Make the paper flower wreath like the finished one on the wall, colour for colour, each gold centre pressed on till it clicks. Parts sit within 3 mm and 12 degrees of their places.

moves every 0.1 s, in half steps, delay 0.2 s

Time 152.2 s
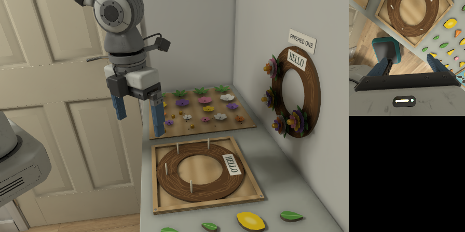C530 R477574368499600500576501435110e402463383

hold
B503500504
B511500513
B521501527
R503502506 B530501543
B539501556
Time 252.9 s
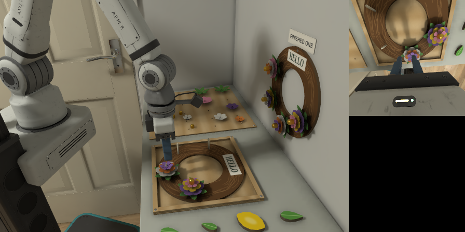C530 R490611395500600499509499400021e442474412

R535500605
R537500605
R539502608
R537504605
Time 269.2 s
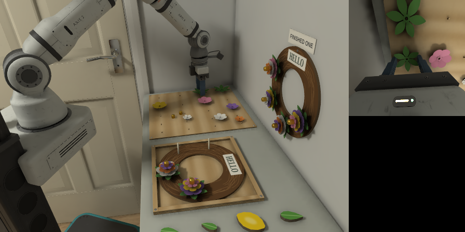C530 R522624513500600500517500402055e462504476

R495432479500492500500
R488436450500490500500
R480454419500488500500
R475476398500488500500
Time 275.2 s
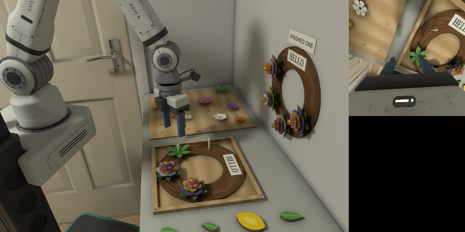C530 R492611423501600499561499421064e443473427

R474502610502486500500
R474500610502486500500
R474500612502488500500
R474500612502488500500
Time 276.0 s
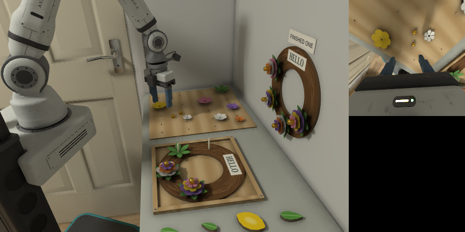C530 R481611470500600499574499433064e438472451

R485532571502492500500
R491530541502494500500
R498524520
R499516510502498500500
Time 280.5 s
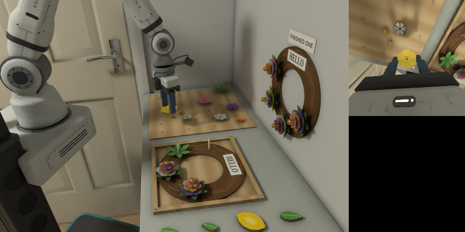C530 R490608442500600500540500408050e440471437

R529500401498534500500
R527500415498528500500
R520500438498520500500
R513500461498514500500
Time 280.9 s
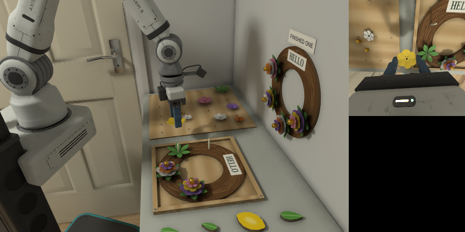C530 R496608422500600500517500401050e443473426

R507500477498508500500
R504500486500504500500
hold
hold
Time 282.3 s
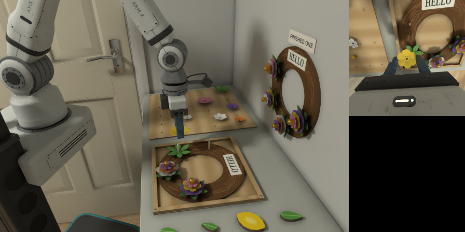C530 R496609410500600500510500400050e444474420

R496512487
R499516496
R500524498
R500534500
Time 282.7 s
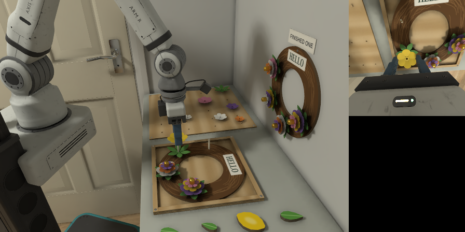C530 R495612407500600500510500400050e446475418

R500540500
R502534500
R500522500
hold
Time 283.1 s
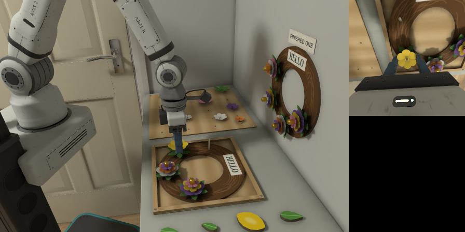C530 R495619407500600500510500400050e451479417

R500502500
hold
R500500500
R500500500500500500510
hold
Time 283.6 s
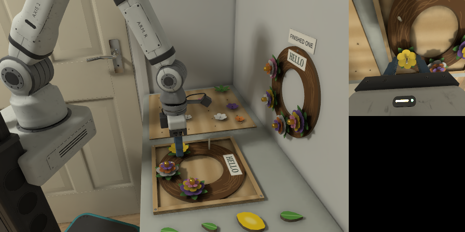C530 R495621407500600500510500400050e452480417

hold
hold
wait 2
R500476500
R503454506
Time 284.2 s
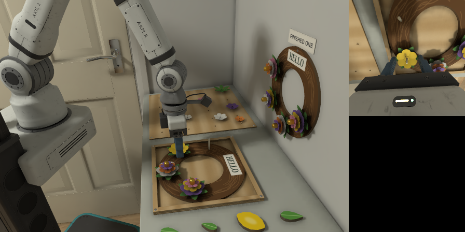C530 R495621407500600500510500400060e452480417

R522450531
R547462560500502500490
R564480581500504500500
R569494589500508500500
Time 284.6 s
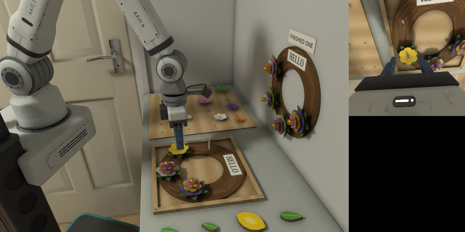C530 R498612411500600500509500400060e448476422

R569500591500508500500
R571500592502508500500
R571500590502510498500
R571500590500510498500
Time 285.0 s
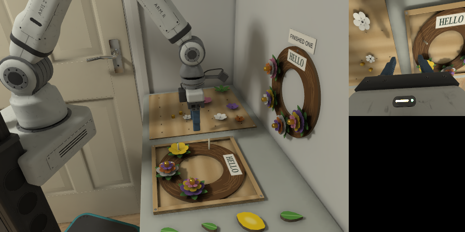C530 R513611430500600499504499400053e455481432

R571500590500510500500
R571500592502510500500
R569500589502510498500
R569504589500508498500
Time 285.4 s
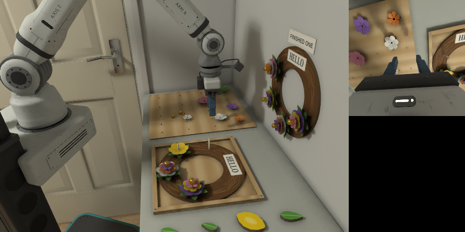C530 R529611449499600499497499400050e463489442

R568514587500508500500
R563526578502508500500
R545532556502508498500
R526530534
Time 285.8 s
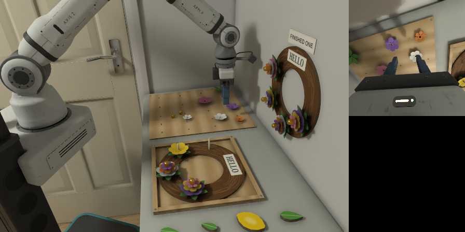C530 R543613467499600499490499400050e471502451

R512522516500502498500
R505516507500502500500
R504508502
hold
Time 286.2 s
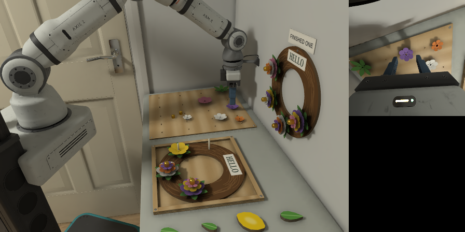C530 R549619474500600500487500401050e474508454

hold
hold
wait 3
R500512498
R500522498
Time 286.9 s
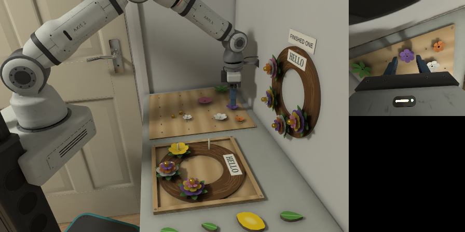C530 R549619474500600500487500401050e475509454

R500522498
R500514500500500500497
R500510500500500500496
R500508500
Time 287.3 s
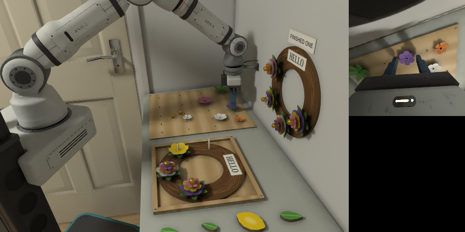C530 R549623474500600500487500401050e476511454

R500504500500500500497
hold
R500500500500500498497
hold
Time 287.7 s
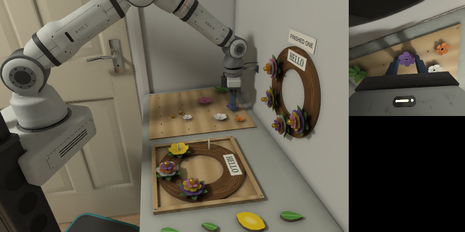C530 R549625474500600500487500401043e476512454

hold
hold
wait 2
R500500500500500502497
R500500500500500502496
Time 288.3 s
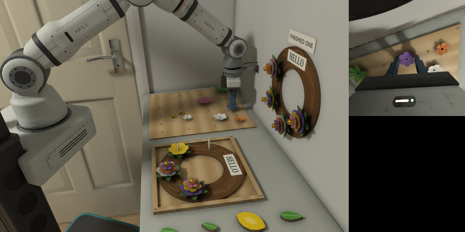C530 R549625474500600500487500401041e476511454

R500500500500500500509
R500500500500500498497
R500500500500500500496
R500500500500500500509
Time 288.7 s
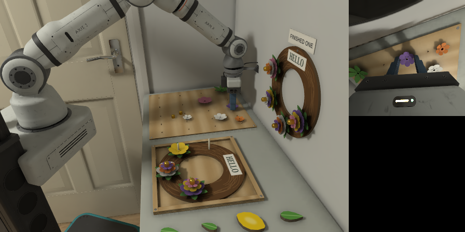C530 R549625474500600500487500401039e476511454

hold
R500500500500500500509
R500500500500500500509
hold
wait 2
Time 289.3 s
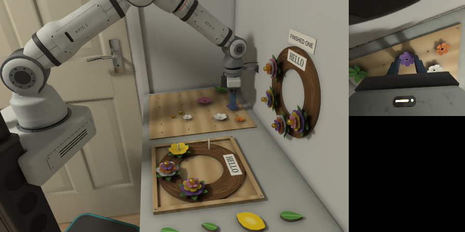C530 R549625474500600500487500401038e476511454

hold
R498486500
R498468498
R493444489500502500500
R485430476500506500500
R464438451500510500500
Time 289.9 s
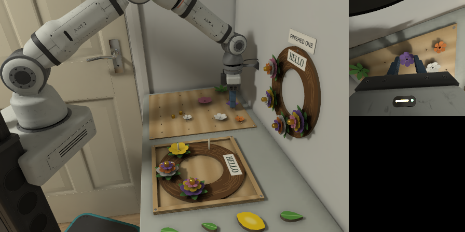C530 R549618473500600500486500401038e474507453

R445460427500512500500
R435482411500512502500
R433494407500510502500
R433500407500510502500
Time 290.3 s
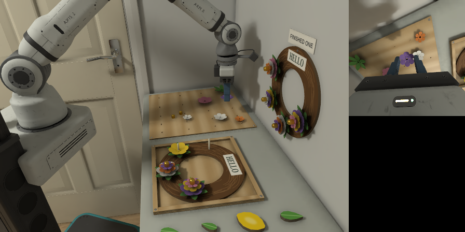C530 R538609459500600500478500402038e466493446

R433500409500512500500
R433500409500512500500
R433498407498510502500
R433498407498510502500
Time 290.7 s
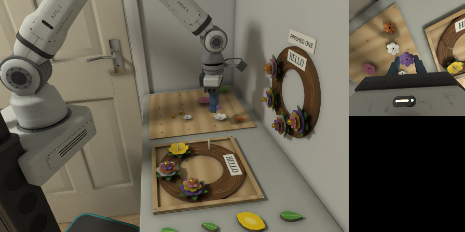C530 R524609440500600501470501404038e458484435

R433500409500512500500
R433500409500512500500
R436500413500510502500
R452500433498508502500
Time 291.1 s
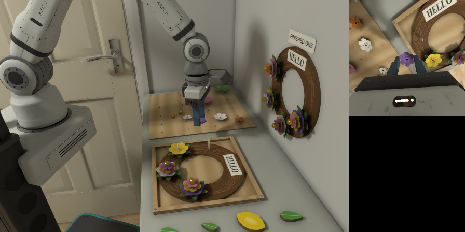C530 R509609420500600500463501407038e451478425

R469500456
R483500476498502500500
R488500484500502500500
hold
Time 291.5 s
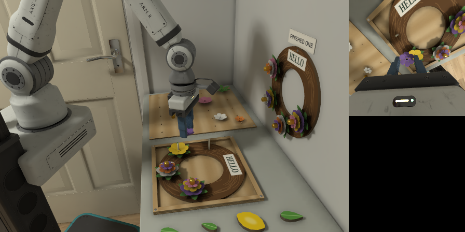C530 R502609410500600500459500409038e447476420

hold
hold
hold
hold
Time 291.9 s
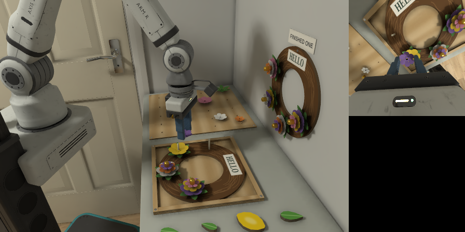C530 R501609409500600500459500409038e446475420

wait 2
R483504492
R468510486
R469512486
R485514492
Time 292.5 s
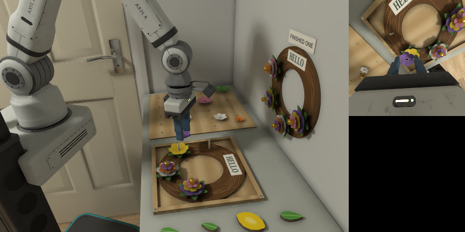C530 R497610408500600500459500409038e445475419

R494516497
R498518500
R500526500
R500532500
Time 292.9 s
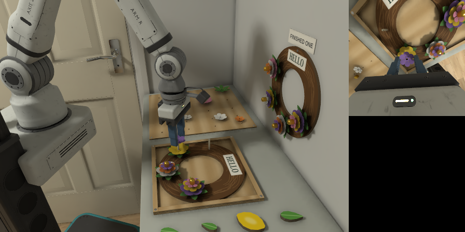C530 R495613406500600500459500409038e447476418

R500528500
R500518500
hold
hold
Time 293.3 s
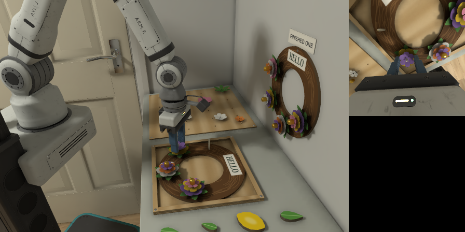C530 R495619406500600500459500409038e451479417

hold
hold
R500500500500500500510
hold
hold
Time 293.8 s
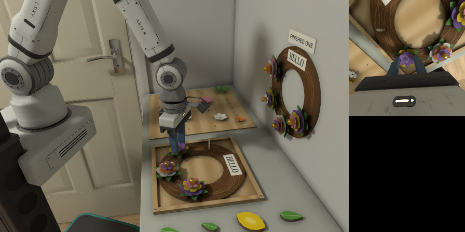C530 R495619406500600500459500409038e451479417

hold
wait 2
R500488500
R500476502
R501466508
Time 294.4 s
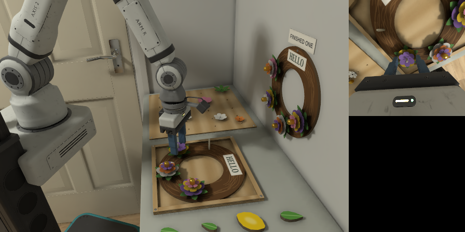C530 R495619406500600500459500409048e450479417

R502464518500498500491
R506472533500486500500
R506486547500472500500
R509494554500464500500
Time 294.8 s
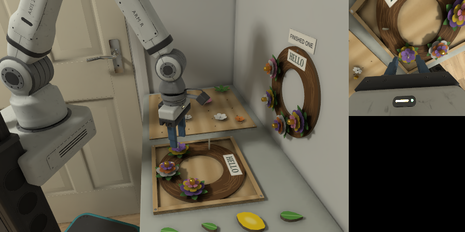C530 R496612409500600500460500408048e446475420

R509498554500462500500
R509500554500462500500
R509500554500462500500
R509500554500464500500
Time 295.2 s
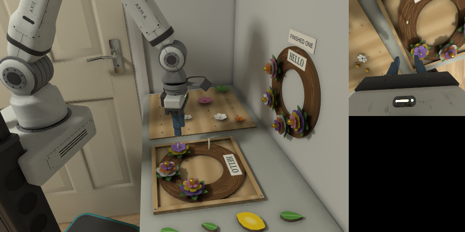C530 R498611420500600500485500401039e446475426

R507500553500464500500
R507500553502464500500
R509500554502464500500
R509500554500464500500
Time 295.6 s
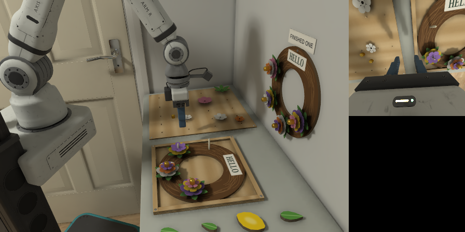C530 R499611432500600499512499401039e447475432

R509500554500462500500
R507502553500462500500
R507506553500464500500
R509510554500464500500
